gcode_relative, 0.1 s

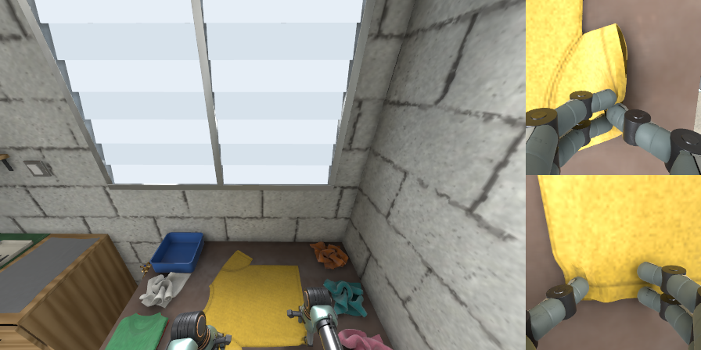R 468 -163 21, 5 5 -100, 100 -1 5, 41, tips 0 -30 146, 12 28 147, -12 28 146. L 382 150 52, 3 -23 -97, -100 0 -3, 0, tips 0 3 141, 12 -6 145, -12 -7 145. Base. Head 0 28. Camera 144 0 880, 88 0 -47, 0 -100 0

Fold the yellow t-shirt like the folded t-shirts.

T1 G91 G1 X0.0 Y0.1 Z-1.5 A0.0 B0.0 C0.0 S40.8
